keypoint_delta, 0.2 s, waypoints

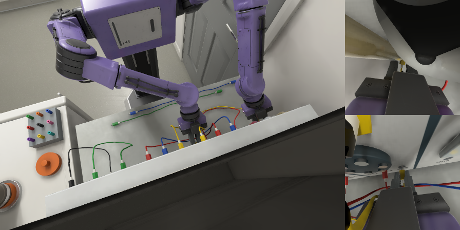R 93 669 144, 21 77 -60, -95 1 -33, 14. L 367 672 228, 49 78 -39, -87 40 -29, 25. Base. Camera 776, 0 93 37, 100 0 0

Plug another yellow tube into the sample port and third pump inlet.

R503502485494499496505499500 L498500500 B500500500
